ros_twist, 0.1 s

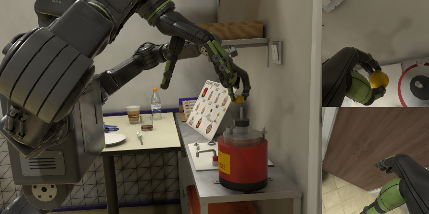R 379 -209 424, 0 0 -100, 100 0 0, 96, tips 15 -12 123, 21 106 124, 4 106 125, -13 107 122, -28 104 102. L 554 332 294, 0 0 -100, -87 -49 0, 29, tips 15 -24 124, 24 -69 125, 5 -68 125, -10 -42 56, -22 -42 50. Base. Camera 356 -836 501, -7 98 -19, 100 6 -6

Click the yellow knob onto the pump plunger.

right_twist: {linear: {x: 0.000, y: 0.000, z: 0.000}, angular: {x: 0.00, y: 0.00, z: 0.00}}
right_gripper: {position: 0.096}
right_thumb: {thumb_x: 0.000, thumb_y: 0.000, thumb_z: 0.000}
right_index: {index_x: 0.000, index_y: 0.000, index_z: 0.000}
right_middle: {middle_x: 0.000, middle_y: 0.000, middle_z: 0.000}
right_ring: {ring_x: 0.000, ring_y: 0.000, ring_z: 0.000}
right_little: {little_x: 0.000, little_y: 0.000, little_z: 0.000}
left_twist: {linear: {x: -0.004, y: -0.193, z: 0.033}, angular: {x: 0.00, y: 0.00, z: 0.00}}
left_gripper: {position: 0.014}
left_thumb: {thumb_x: 0.000, thumb_y: 0.000, thumb_z: 0.000}
left_index: {index_x: 0.000, index_y: 0.000, index_z: 0.000}
left_middle: {middle_x: 0.000, middle_y: 0.000, middle_z: 0.000}
left_ring: {ring_x: 0.000, ring_y: 0.000, ring_z: 0.000}
left_little: {little_x: 0.000, little_y: 0.000, little_z: 0.000}
cmd_vel: {linear: {x: 0.000, y: 0.000}, angular: {z: 0.00}}
